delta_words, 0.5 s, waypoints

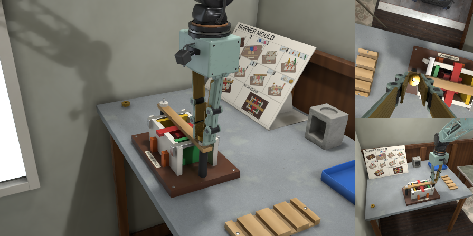R 68 420 757, 0 100 0, -52 0 85, 28. Base. Camera 571, 0 45 89, 100 0 0

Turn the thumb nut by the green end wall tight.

R up 1 tipaway 0 open 13 B500500500
